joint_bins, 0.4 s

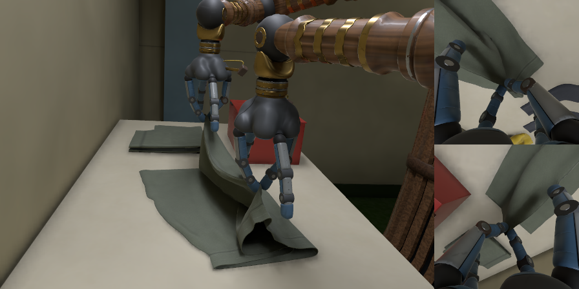R joints 62 77 -101 113 73 -86 55, 602 -303 184, -1 0 -100, 100 -4 -1, 0, tips 0 -9 178, 115 0 177, 0 10 181, -116 0 177. L joints 36 67 -100 111 65 -89 77, 569 57 133, -1 0 -100, -100 -1 1, 0, tips 0 7 178, 115 0 177, 0 -11 181, -116 0 177. Torso joints 448. Base. Camera 838 635 418, -27 -91 -32, -96 26 7

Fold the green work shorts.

117 123 124 103 124 137 117 0 128 128 128 128 128 128 128 128 128 128 128 128 124 124 128 112 125 134 121 0 128 128 128 128 128 128 128 128 128 128 128 128 128 128 128 128
